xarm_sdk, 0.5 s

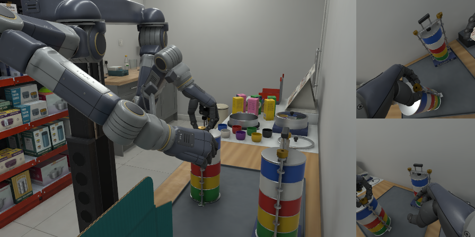R 447 -259 288, -8 71 -70, 98 20 9, 24, tips 15 19 125, 15 74 125, 6 43 74, -10 40 66, -21 39 59. L 385 -65 287, -5 0 -100, -97 -24 5, 19, tips 15 -30 124, 24 -63 125, 6 -64 125, -10 -42 59, -21 -40 53. Base. Camera 660 -882 575, -38 88 -29, 92 39 -2
right.set_servo_cartesian([446.8, -258.9, 287.6, 172.9, -45.2, 106.8])
right.set_gripper_position(214)
right.move_thumb(15.1, 19.4, 124.8)
right.move_index(15.1, 74.2, 125.5)
right.move_middle(6.5, 43.1, 74.1)
right.move_ring(-9.8, 40.2, 65.8)
right.move_little(-21.0, 39.0, 59.3)
left.set_servo_cartesian([385.2, -64.9, 287.2, 177.4, 0.4, -76.1])
left.set_gripper_position(165)
left.move_thumb(15.3, -29.9, 124.5)
left.move_index(23.5, -63.0, 125.3)
left.move_middle(6.3, -64.2, 125.1)
left.move_ring(-9.9, -42.0, 58.6)
left.move_little(-21.2, -40.5, 52.6)
base.move(0.0, 0.0, 0.0)

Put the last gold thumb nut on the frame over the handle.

right.set_servo_cartesian([446.6, -259.1, 287.7, 172.9, -45.2, 106.8])
right.set_gripper_position(213)
right.move_thumb(15.0, 19.8, 124.4)
right.move_index(15.3, 73.6, 125.5)
right.move_middle(6.5, 43.4, 73.9)
right.move_ring(-9.9, 40.2, 65.7)
right.move_little(-20.9, 39.0, 58.7)
left.set_servo_cartesian([385.0, -64.3, 287.0, 177.5, 0.5, -96.8])
left.set_gripper_position(31)
left.move_thumb(15.1, -37.1, 122.1)
left.move_index(22.8, -59.6, 124.3)
left.move_middle(6.3, -60.1, 123.4)
left.move_ring(-9.9, -43.2, 55.7)
left.move_little(-21.6, -41.7, 51.1)
base.move(0.1, 0.0, 0.0)
